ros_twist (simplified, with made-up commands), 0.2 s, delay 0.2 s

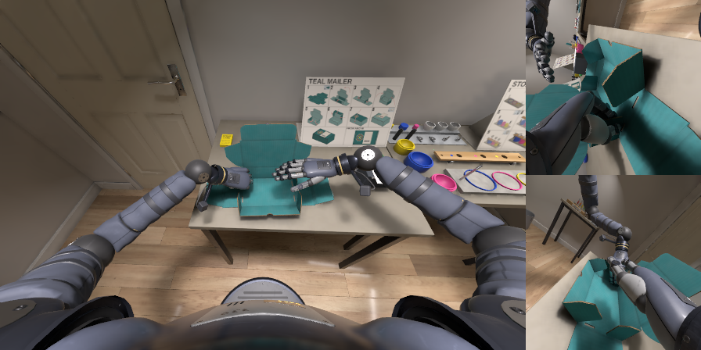R 456 -123 102, 2 40 -91, 4 91 40, 32, tips 64 97 79, 26 141 100, 4 145 110, -17 135 106, -38 114 94. L 519 79 27, 54 -3 -84, 14 99 5, 0, tips 15 -42 123, 20 -55 126, 3 -52 125, -13 -48 122, -28 -49 109. Base. Head 0 53. Camera 122 0 606, 61 0 -80, 0 -100 0

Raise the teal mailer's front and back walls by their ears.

right_twist: {linear: {x: -0.032, y: 0.020, z: -0.090}, angular: {x: 0.09, y: -0.01, z: 0.09}}
right_gripper: {position: 0.029}
right_thumb: {thumb_x: 0.000, thumb_y: 0.000, thumb_z: 0.000}
right_index: {index_x: 0.000, index_y: 0.000, index_z: 0.000}
right_middle: {middle_x: 0.000, middle_y: 0.000, middle_z: 0.000}
right_ring: {ring_x: -0.001, ring_y: 0.007, ring_z: -0.007}
right_little: {little_x: -0.003, little_y: 0.007, little_z: -0.007}
left_twist: {linear: {x: -0.028, y: 0.005, z: -0.002}, angular: {x: 0.01, y: 0.02, z: 0.16}}
left_gripper: {position: 0.000}
left_thumb: {thumb_x: -0.008, thumb_y: 0.038, thumb_z: 0.025}
left_index: {index_x: 0.001, index_y: -0.020, index_z: 0.013}
left_middle: {middle_x: -0.002, middle_y: -0.010, middle_z: 0.006}
left_ring: {ring_x: -0.002, ring_y: -0.002, ring_z: 0.005}
left_little: {little_x: 0.000, little_y: 0.000, little_z: 0.000}
cmd_vel: {linear: {x: 0.000, y: 0.000}, angular: {z: 0.00}}
head: {pan: 0.00, tilt: 0.00}
